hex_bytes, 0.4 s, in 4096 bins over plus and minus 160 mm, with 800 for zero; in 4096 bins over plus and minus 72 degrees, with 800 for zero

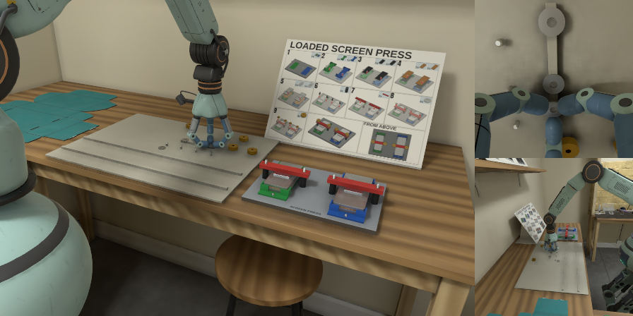R -62 410 946, 0 100 0, 83 0 56, 14, tips 0 -15 132, 12 7 132, -15 9 133. Base. Camera 424, 1 42 91, 100 -3 0

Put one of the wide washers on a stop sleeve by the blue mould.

807803705800800800FFF8008008008067FF80F7F2807805800800800
